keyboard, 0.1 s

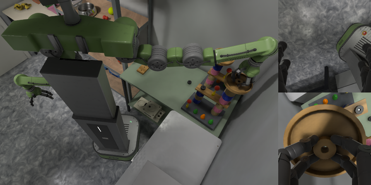R 536 771 559, 0 100 0, -44 0 90, 19, tips 19 -17 146, 18 18 146, -18 18 146, -18 -17 146. L -791 1100 657, 0 100 0, 91 0 40, 126, tips 18 74 147, 18 -74 147, -18 -74 147, -18 74 147. Base. Camera 1942, -3 84 54, 100 3 0

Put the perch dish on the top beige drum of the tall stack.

R> f4 x15
